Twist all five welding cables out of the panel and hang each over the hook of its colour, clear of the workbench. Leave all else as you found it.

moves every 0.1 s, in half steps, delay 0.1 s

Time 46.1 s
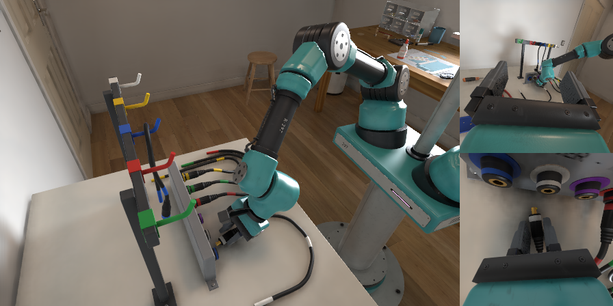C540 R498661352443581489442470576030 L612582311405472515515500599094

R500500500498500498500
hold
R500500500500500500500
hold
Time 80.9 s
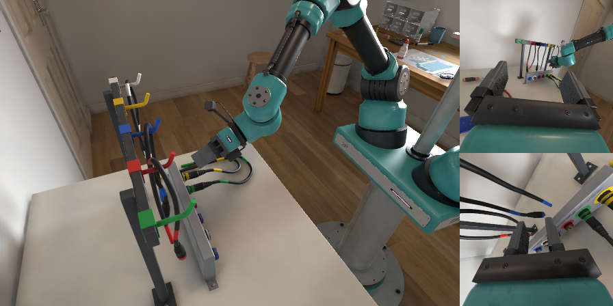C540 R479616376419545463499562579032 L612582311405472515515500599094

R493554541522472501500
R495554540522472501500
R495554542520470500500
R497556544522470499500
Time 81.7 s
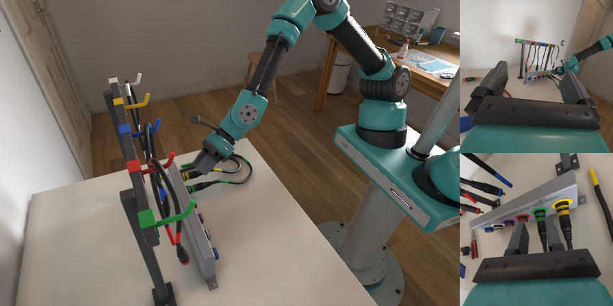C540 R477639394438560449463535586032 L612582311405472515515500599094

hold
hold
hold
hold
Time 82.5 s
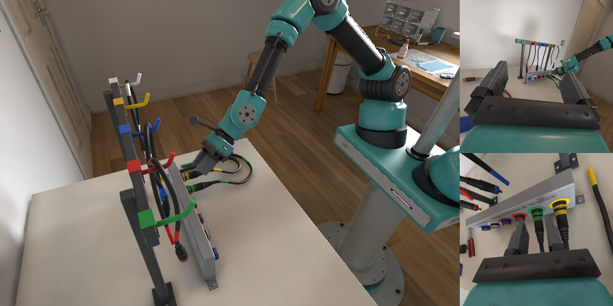C540 R477640394438560449463534586032 L612582311405472515515500599094

R492524487
R485546476
R485550474
R490536481
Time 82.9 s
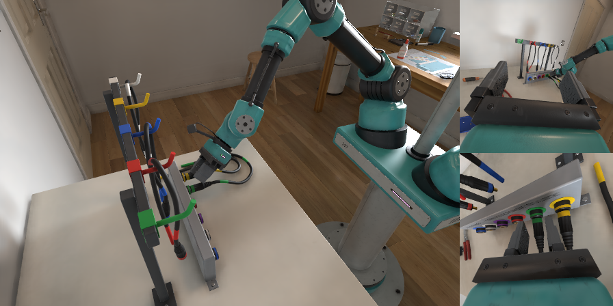C540 R475646391439561449463534586032 L612582311405472515515500599094

R496532485
R499524490
R501512494
R500504498
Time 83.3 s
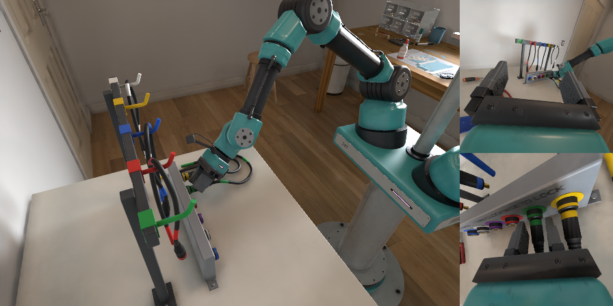C540 R474652388438560449463534586032 L612582311405472515515500599094

hold
R500500500500500500468
hold
hold
hold
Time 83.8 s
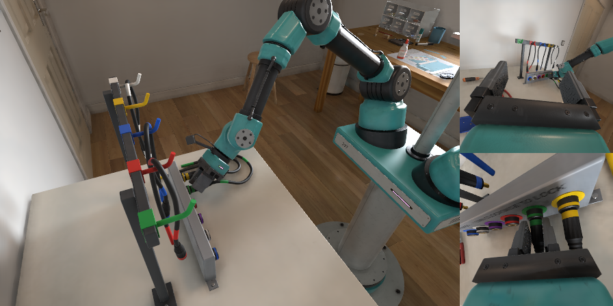C540 R474652388438560449463534586021 L612582311405472515515500599094

hold
hold
R500500502511500505500
R500500502521500509500
R500500500525500511500
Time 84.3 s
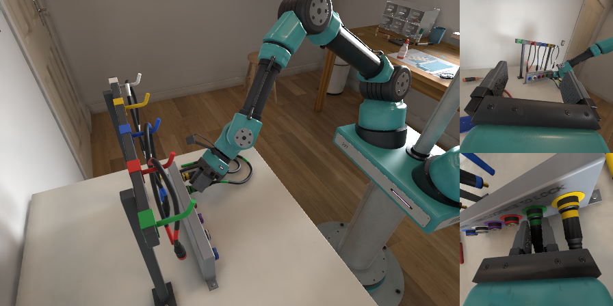C540 R474652388438561451462531587021 L612582311405472515515500599094

R500502500529500512500
R500502500531500512500
R500502502535500514500
R500502502537500515500
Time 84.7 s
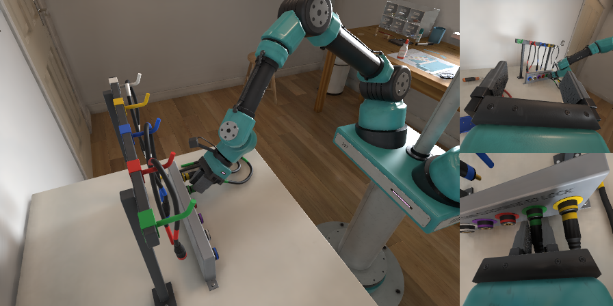C540 R474652388432564464460510591021 L612582311405472515515500599094

R500502502535500514500
R502502502535500514500
R502502502535500514500 L500500500
R502500502537500515500
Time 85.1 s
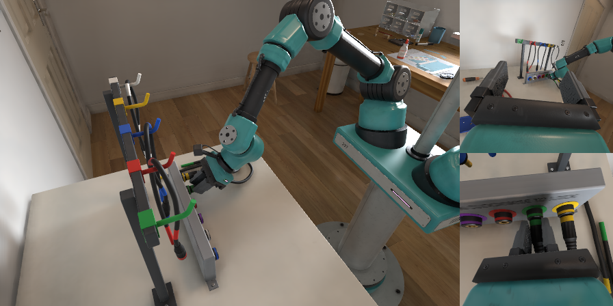C540 R474652387425563480461482590021 L612582311405472515515500599094

R502500502535500514500
R502500502535500514500
R502500502535500512500
R504500502537500515500
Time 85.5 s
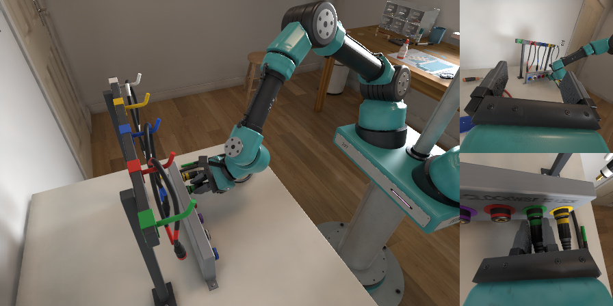C540 R474652387418557496464455582021 L612582311405472515515500599094

R506500503537500515500
R506500503537500513500
R508500503535500512500
R510500503537500513500
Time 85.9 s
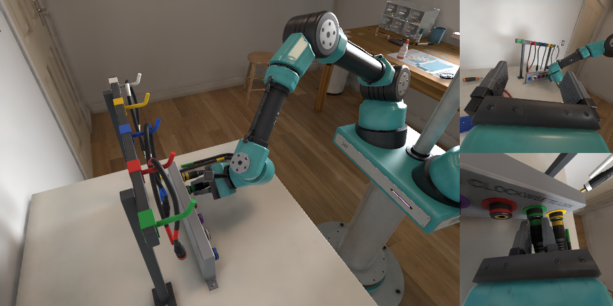C540 R474652387411545511472429564021 L612582311405472515515500599094

R512500503537500513500
R512500503537500513500
R514500504537500513500
R514500504535500512500
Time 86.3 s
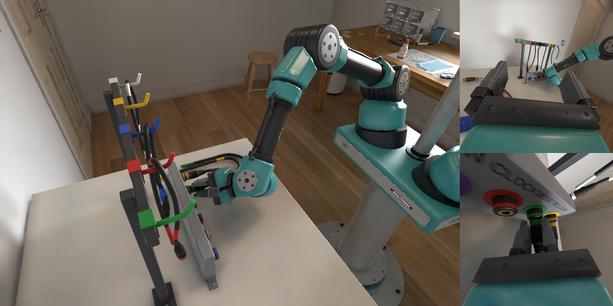C540 R474652387407532520480413546021 L612582311405472515515500599094

R514500504537500513500
R514500504535500512500
R510500501535498514500
R504500498535498514500
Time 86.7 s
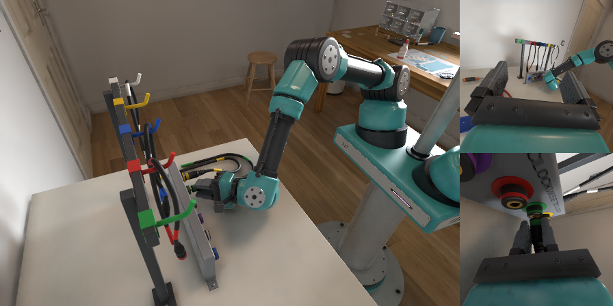C540 R475652388405516526489403522021 L612582311405472515515500599094

R504500500525500511500
R502500500511500505500
hold
hold
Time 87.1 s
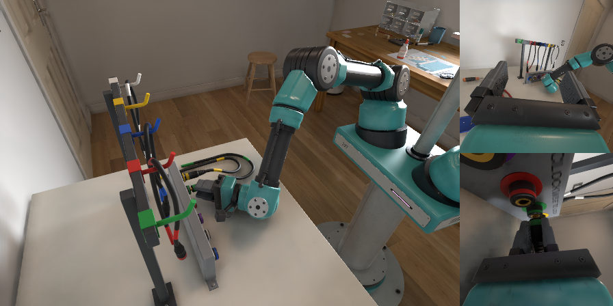C540 R475652388404506528496400507021 L612582311405472515515500599094

R506500501502500500500
R510500499
R514502502
R518502504
R523500507
R529500508502502500500
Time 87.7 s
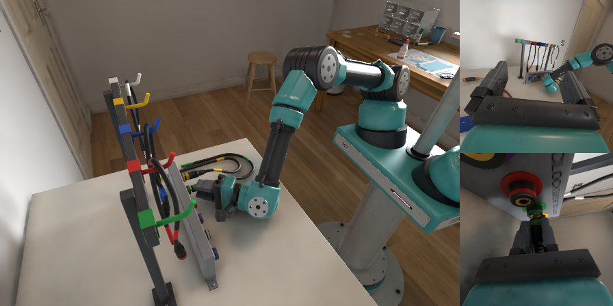C540 R475652388404506527496400507021 L612582311405472515515500599094

R531502508
R531502508
hold
hold
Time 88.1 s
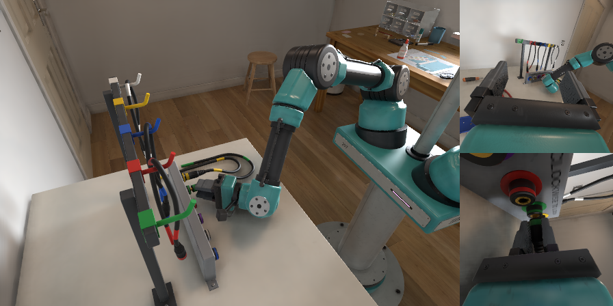C540 R475652388404506525495400506021 L612582311405472515515500599094

R522502503498508502500
R514502500496510502500
hold
R500500500498502500500
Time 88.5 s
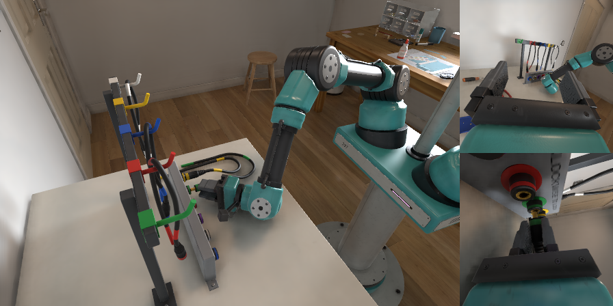C540 R477653388405506530496400508021 L612582311405472515516500599094

R504500502
R506498503 L500500500
R506498503
R508500503
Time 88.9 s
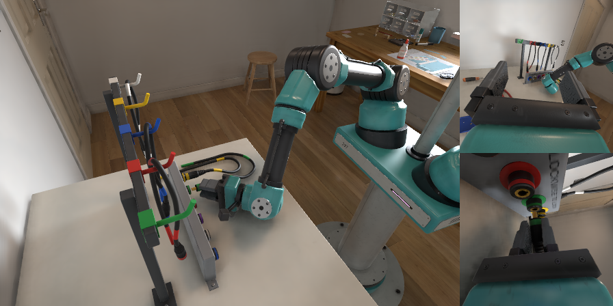C540 R478653388405507530496400509021 L612582311405472515515500599094

hold
hold
hold
R500502500487502494500
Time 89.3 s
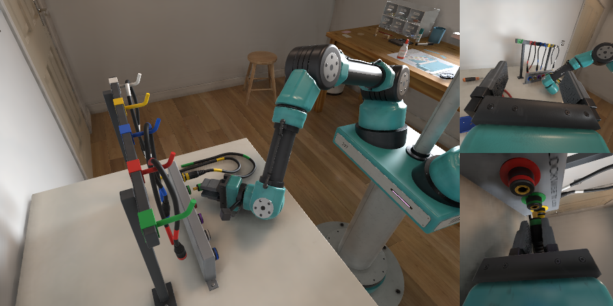C540 R479653389405507530496400509021 L612582311405472515515500599094

R502506500473502487500
R502506500468502482500
R502508500468504482500
R502508500466506484500
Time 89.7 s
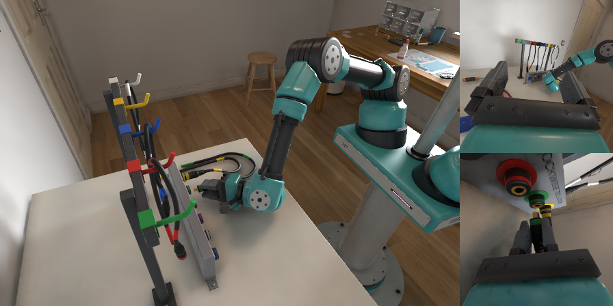C540 R480654389407521529487405527021 L612582311405472515515500599094

R500506500466506484500
R502506500468506484500
R502506498467508486500
R502506498467508486500
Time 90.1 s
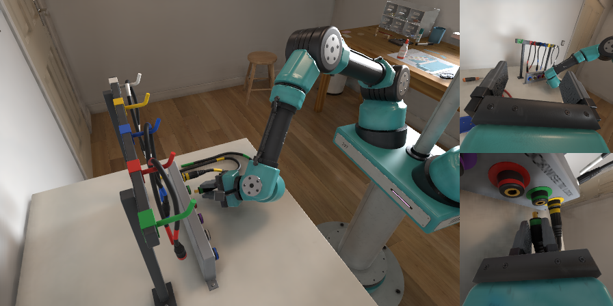C540 R480655389412539526479417551021 L612582311405472515515500599094

R502506498469508486500
R502504500467510486500
R502506498467510486500
R502506498467510486500
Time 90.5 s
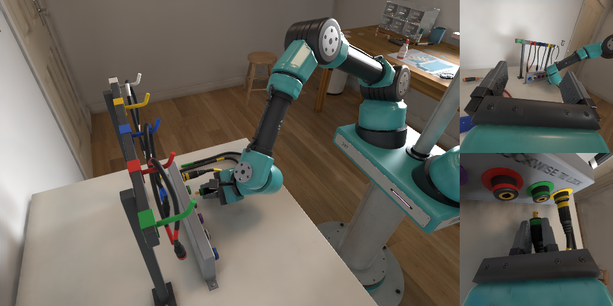C540 R481657388418553521476434571021 L612582311405472515515500599094

R502506498467510486500
R502506498467512486500
R504506498469512486500
R504508498469512486500
